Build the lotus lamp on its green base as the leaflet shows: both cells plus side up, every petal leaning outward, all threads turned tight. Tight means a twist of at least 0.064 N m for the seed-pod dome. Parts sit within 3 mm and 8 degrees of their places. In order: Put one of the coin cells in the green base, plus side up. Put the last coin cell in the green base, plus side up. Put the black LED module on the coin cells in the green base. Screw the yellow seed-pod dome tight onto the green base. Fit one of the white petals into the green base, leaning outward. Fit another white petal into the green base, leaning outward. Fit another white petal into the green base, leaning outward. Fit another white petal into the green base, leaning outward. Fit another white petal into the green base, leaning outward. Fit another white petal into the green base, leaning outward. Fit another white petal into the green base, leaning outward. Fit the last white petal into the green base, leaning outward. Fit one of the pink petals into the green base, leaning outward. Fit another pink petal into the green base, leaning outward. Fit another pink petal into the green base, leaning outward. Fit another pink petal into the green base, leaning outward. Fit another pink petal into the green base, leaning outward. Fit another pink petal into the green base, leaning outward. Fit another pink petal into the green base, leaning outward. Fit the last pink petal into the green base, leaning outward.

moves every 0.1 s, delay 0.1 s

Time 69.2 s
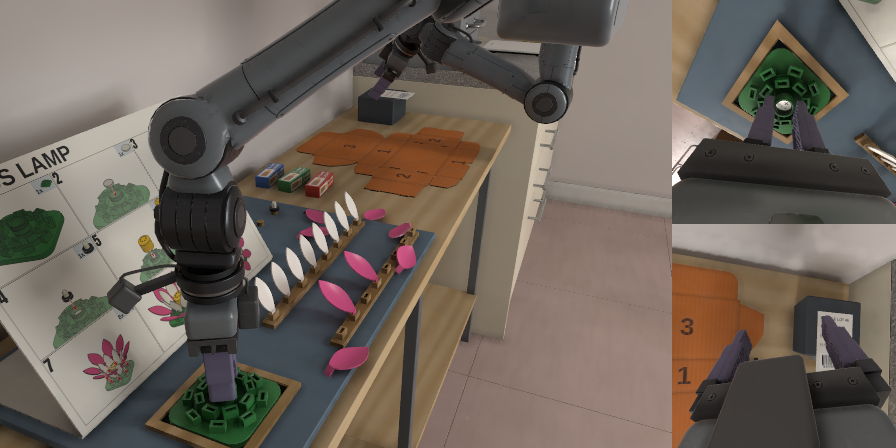C528 R526603641452579539520467592094e621594576 L467623374500600500489500599026e527510386

L500490501500501500500
L499488507500506500506e506500497
L499491516500512499500e504501499
L500494528500519499500e503500499
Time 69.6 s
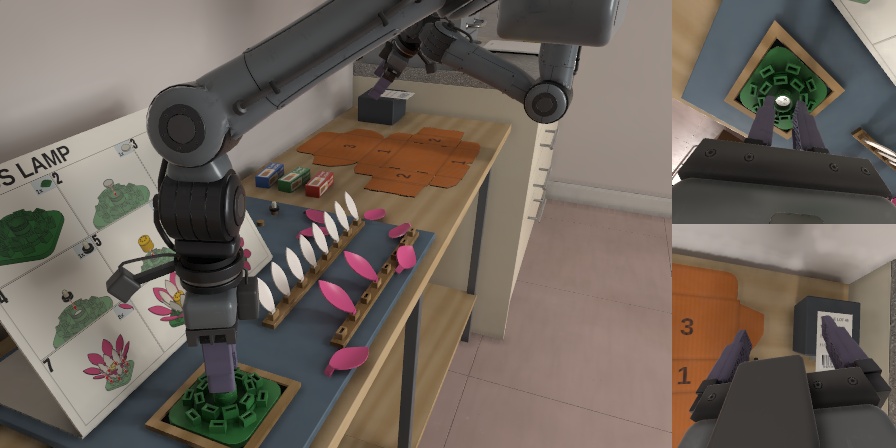C528 R526603641452579539520467592094e621594576 L467619375500600500493500600026e529510385

L505494537500525499500
L511493543500528499500
L517492545500527499500
L520491546500526499500
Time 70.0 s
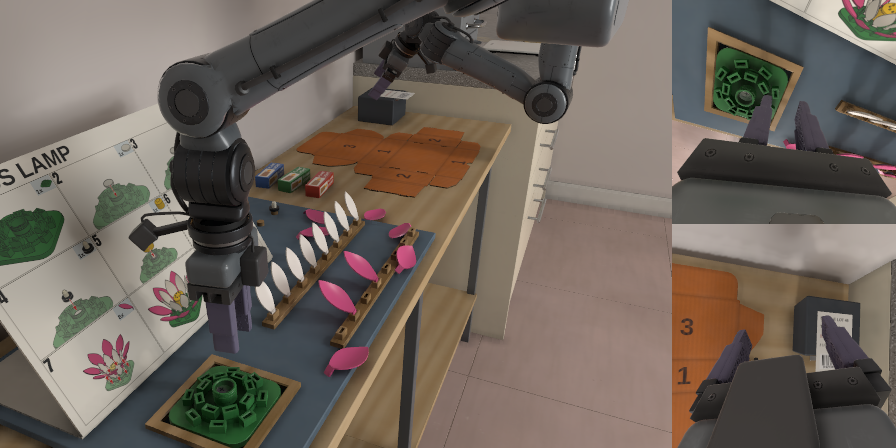C528 R526603641452579539520467592094e621594576 L468617388501600500523500597032e531509384

L522491546500525499500e506499499
L520492546499523499500e502502499
L519493547499522499500
L517494548500522498500
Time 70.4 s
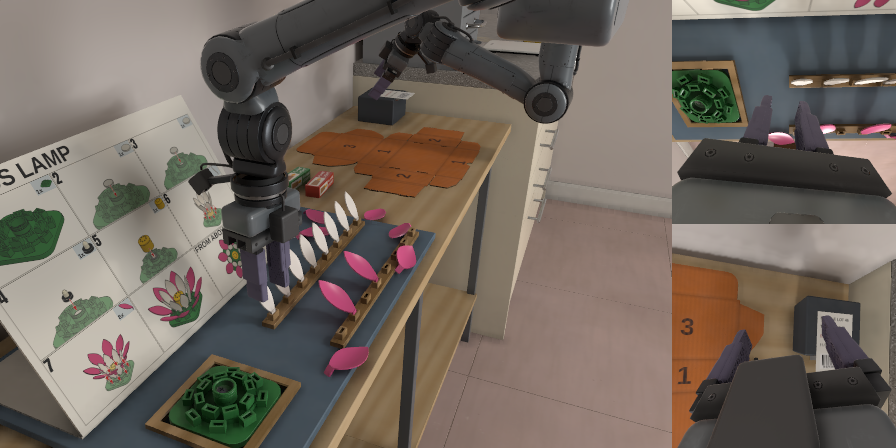C528 R526603641452579539520467592094e621594576 L478613410502600497562501579032e534508383

L514495549500522498500
L511496550500522499500
L508497550500522499500
L504499550499523499500
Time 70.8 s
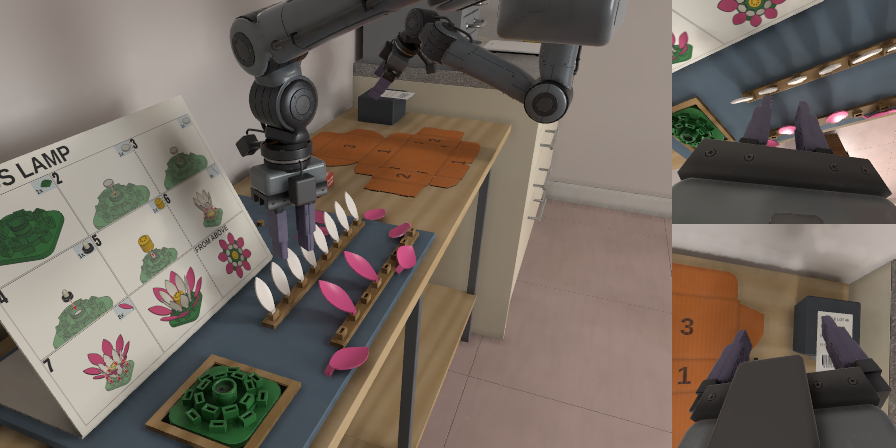C528 R526603641452579539520467592094e621594576 L484610429502600496582500557032e526509386

L499500551499523500500
L494502551499524500500
L490504550499524500500
L484506548499525499500e457508540
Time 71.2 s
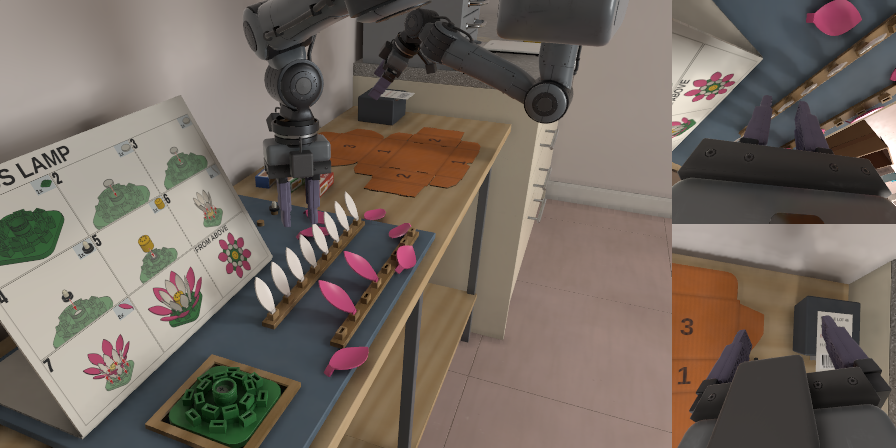C528 R526603641452579539520467592094e621594576 L484610454501600494598501520032e509513396

L478509545499527500500e461506542
L473511539499527500500
L470514530499527500500
L467516519499528501500
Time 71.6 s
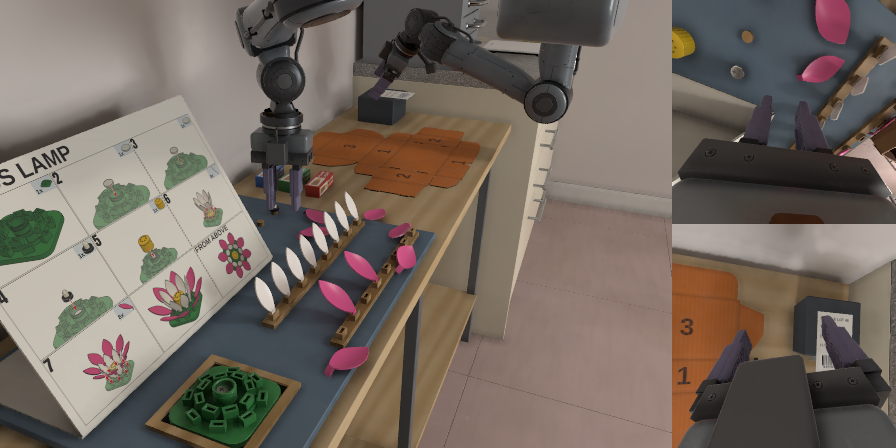C528 R526603641452579539520466592094e621594576 L475614474498600492598500480032e492517414

L467517507499527501500
L472515500499523501500
L479511497500517501500
L488506497500510501500
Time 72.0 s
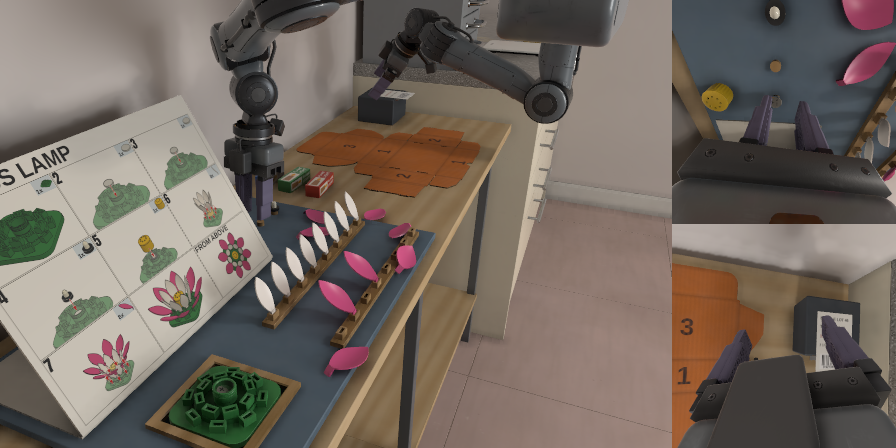C528 R526603641452579539520467592094e621594576 L461621479494599491583500444032e487520423

L496502498
hold
L500500500
hold
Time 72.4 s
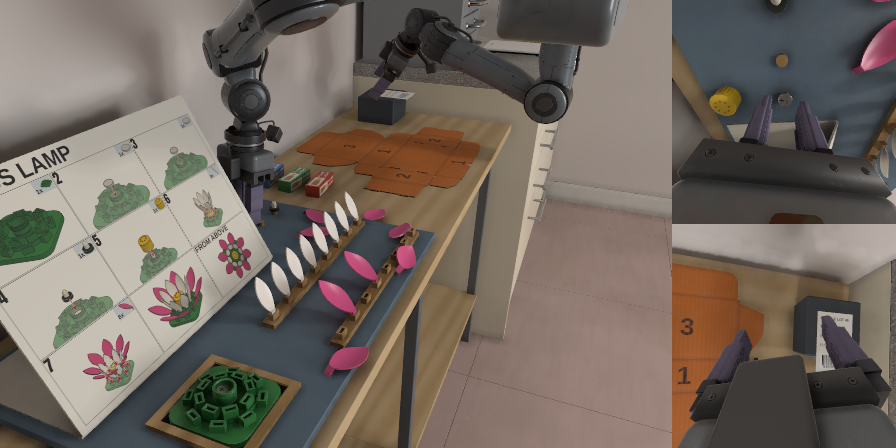C528 R526603641452579539520467592094e621594576 L458623478493599492578500437032e487520423

L500504499
L501511498
L501514498
L500512499
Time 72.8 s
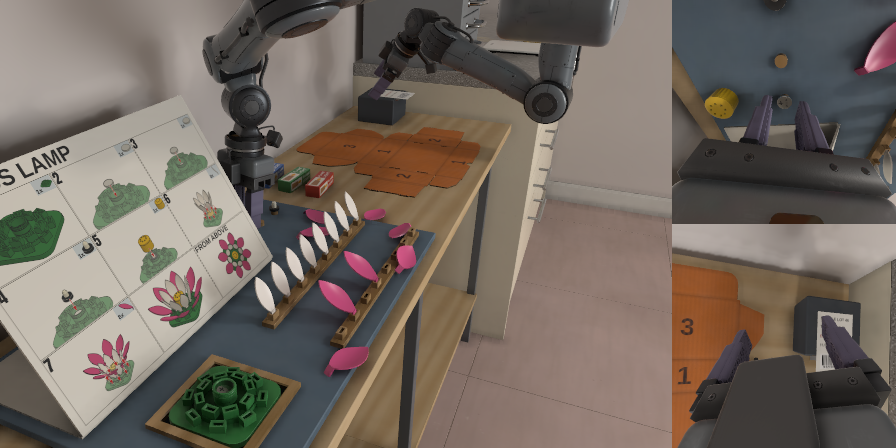C528 R526603641452579539520467592094e621594576 L458625477493599492578500437032e487521423

L500508500500500499484
hold
hold
hold
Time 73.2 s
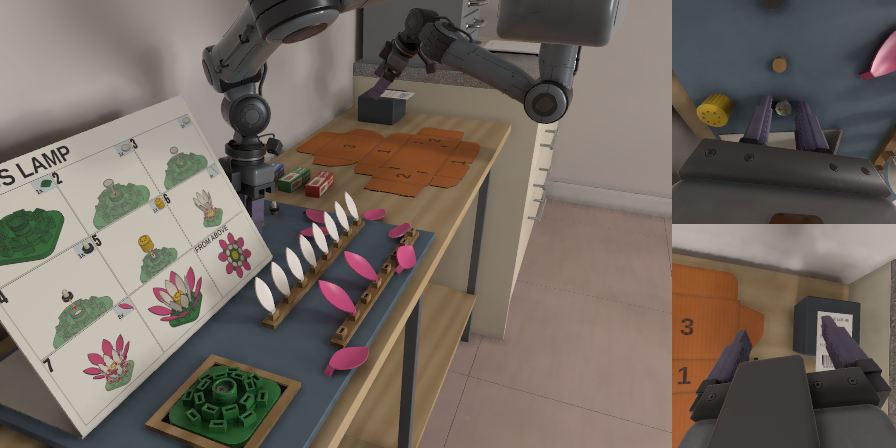C528 R526603641452579539520467592094e621594576 L458629477494599492578500437028e486523424

hold
L499500500
L499498500
L500495500
L501490500
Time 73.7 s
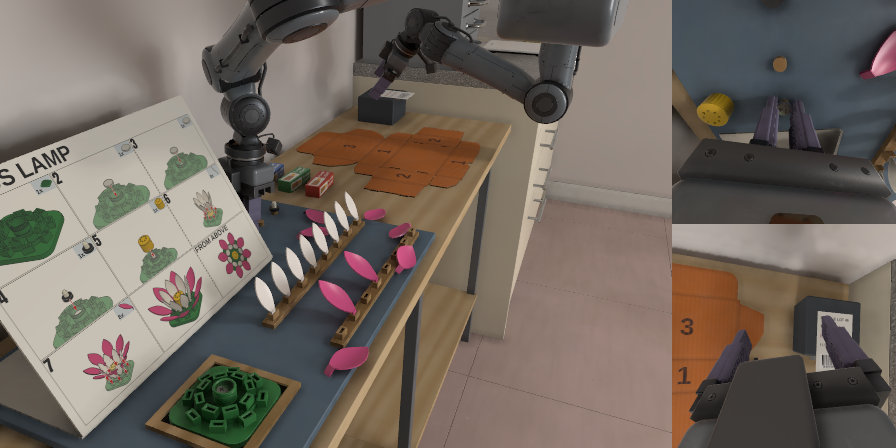C528 R526603641452579539520467592094e621594576 L458628477494599492578500437019e486522424

L503485501501499501500
L509481503502496502500
L518478504503491503500
L525476501504489504500
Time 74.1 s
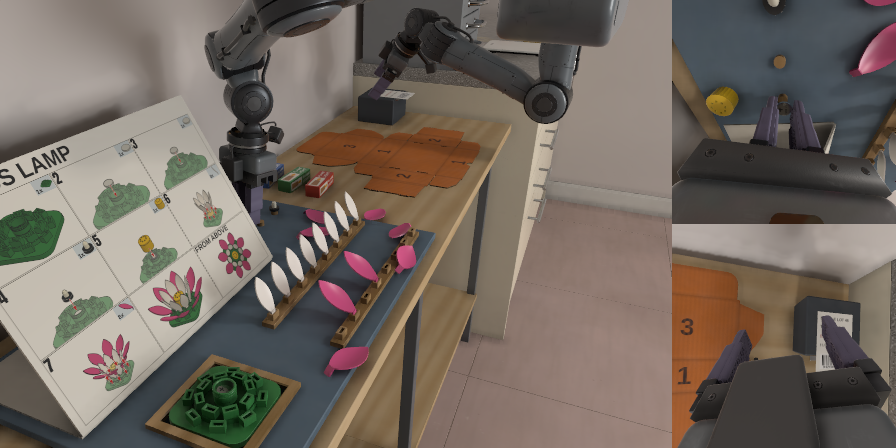C528 R526603641452579539520467592094e621594576 L460622478492599493579502439019e488520421

L528475494505488506500
L529478481504488506500
L527484467503489506500
R500500500 L522490457502491505500
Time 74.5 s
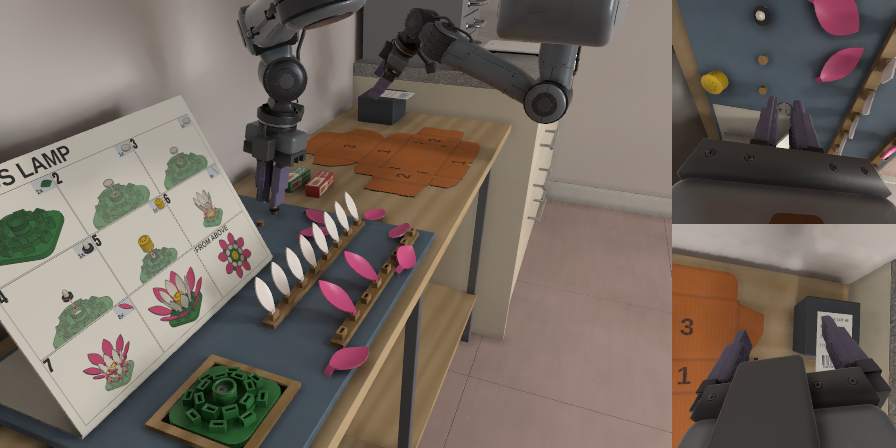C528 R526603641452579539520467592094e621594576 L472611475485599498588513455019e495516410

L518494452501492503500
L513497449500493502500
L508500448500494502500
L505503448499495501500e549491473
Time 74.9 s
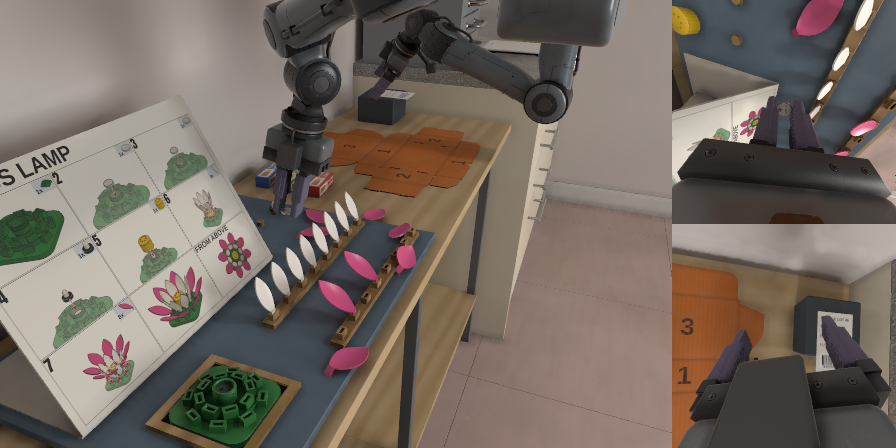C528 R526603641452579539520467592094e621594576 L480608454479598497592519467019e515512392

L502503447498495500500
L499504448498494500500
L497505447497493499500
L494505446497492498500
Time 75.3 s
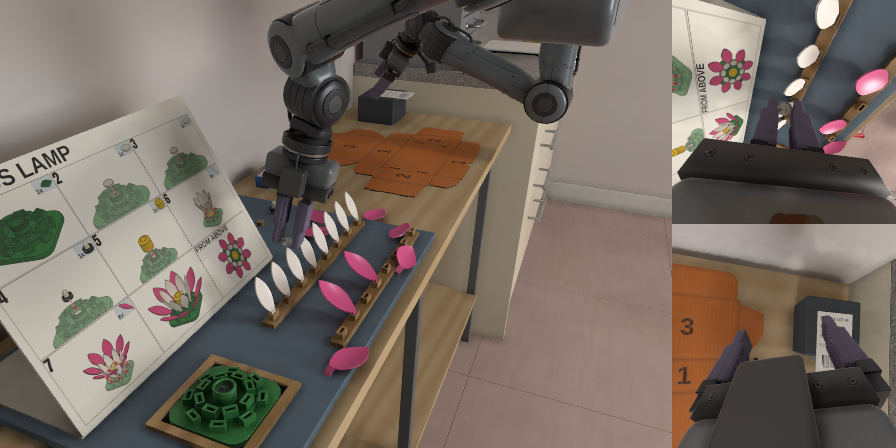C528 R526603641452579539520467592094e621594576 L481610431479597493595519474019e535508383

L491505447497491497500e515497497
L489505448498490497500e506500498
L488505449498489496500e498501500
L485505450498487495500e489504502
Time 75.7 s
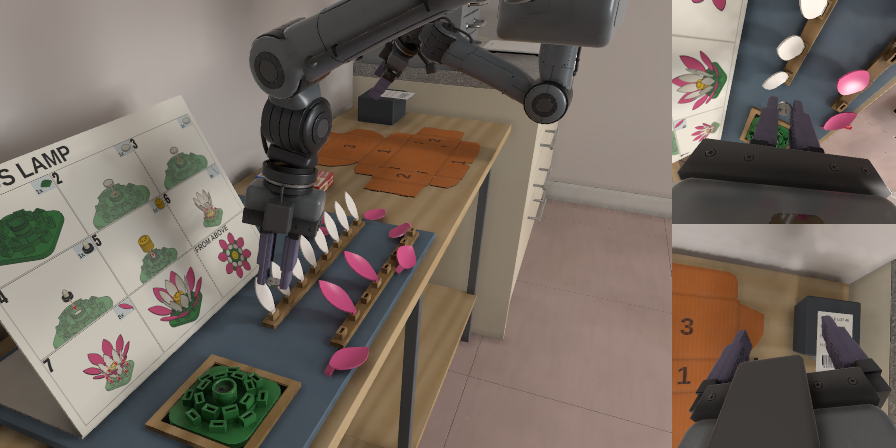C528 R526603641452579539520467592094e621594576 L478612408484598487598514486019e541506381

L483506451498485494500e481505505
L482506454499482493500e475506507
L483506457502480494500
L487507464504480496500
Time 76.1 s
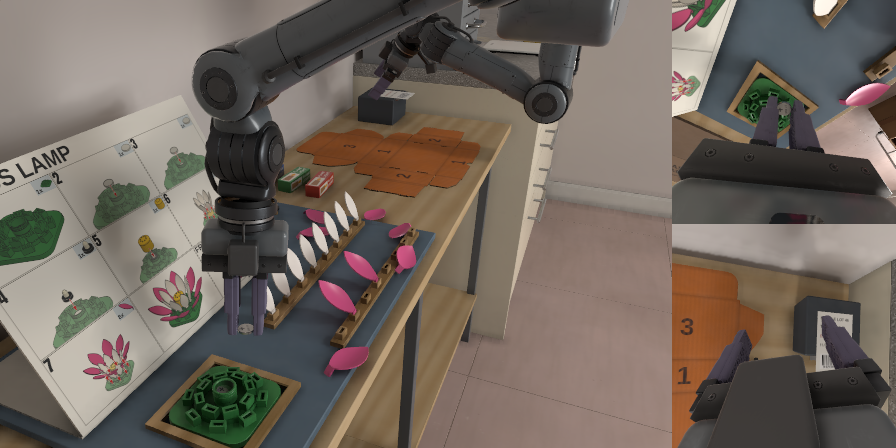C528 R526603641452579539520467592094e621594576 L471615386497599483599505509019e534508383

L494509473504482498500
L498511483503487500500
L499510493502494501500
L500507498
